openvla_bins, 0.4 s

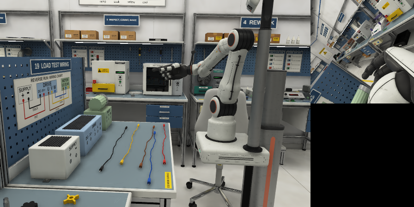R 18 -219 1529, -93 15 -35, -36 -13 92, 64, tips 22 6 177, 21 122 178, 9 62 105, -14 57 94, -31 55 85. Base. Camera 467, 2 -98 -19

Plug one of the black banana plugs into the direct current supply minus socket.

94 180 98 105 101 83 74 128 137 123 129 116 113 128 128 128 128 128 128 128 128 128 128 128 128
